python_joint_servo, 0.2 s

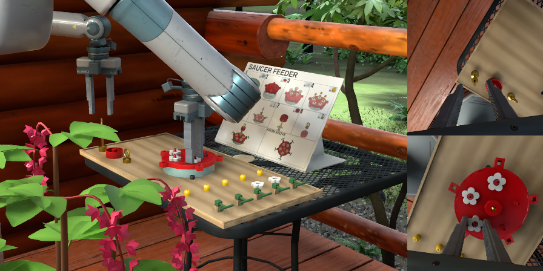R joints 32 37 -51 104 -133 96 -37, 522 -239 795, 0 0 -100, 100 -8 0, 33. L joints 65 31 -86 100 -112 85 87, 571 131 876, 0 0 -100, 31 -95 0, 49. Torso joints 820. Camera -816 -1031 1292, 84 48 -27, 50 -87 0
right.servo_j([0.560, 0.644, -0.889, 1.815, -2.315, 1.675, -0.644])
right.gripper.move(0.033)
left.servo_j([1.139, 0.546, -1.496, 1.750, -1.963, 1.483, 1.523])
left.gripper.move(0.049)
torso.move(0.820)

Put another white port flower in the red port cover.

right.servo_j([0.562, 0.643, -0.889, 1.812, -2.314, 1.675, -0.646])
right.gripper.move(0.048)
